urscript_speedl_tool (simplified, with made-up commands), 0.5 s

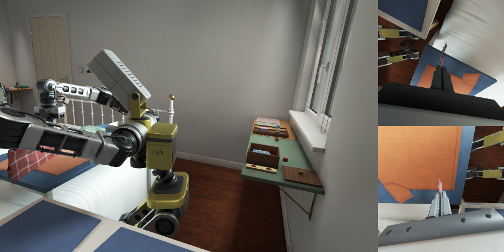R -611 309 924, 0 100 0, 100 0 -8, 2. L -628 307 727, 2 98 20, -100 0 8, 2. Base. Camera 1287, 1 26 97, 100 -6 0

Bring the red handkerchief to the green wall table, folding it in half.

right: speedl(in_tool([-0.002, 0.000, 0.000, 0.00, 0.00, 0.00]), a=5)
right: rq_move(243)
left: speedl(in_tool([0.001, -0.002, -0.001, 0.00, 0.00, 0.00]), a=5)
left: rq_move(254)
set_base([-0.048, -0.006, 0.597])
